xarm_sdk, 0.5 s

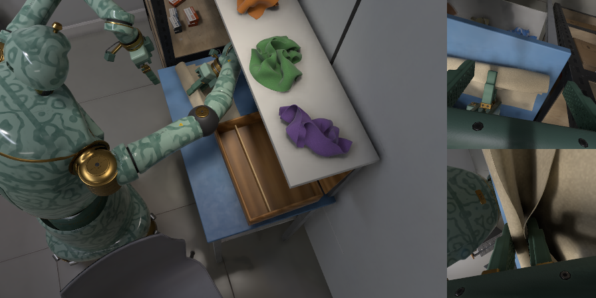R 554 -115 25, -74 27 -61, 57 -21 -79, 16. L 479 -10 139, 17 -20 -97, 43 90 -10, 110. Base. Camera 156 -701 1144, 27 29 -92, 73 -68 0
right.set_servo_cartesian([554.4, -114.7, 24.7, -127.8, 0.1, 69.8])
right.set_gripper_position(123)
left.set_servo_cartesian([479.1, -10.2, 139.4, -173.8, 13.9, 155.8])
left.set_gripper_position(850)
base.move(0.0, 0.0, 0.0)

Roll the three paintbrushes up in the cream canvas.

right.set_servo_cartesian([552.9, -113.9, 28.5, -127.8, 0.1, 69.9])
right.set_gripper_position(231)
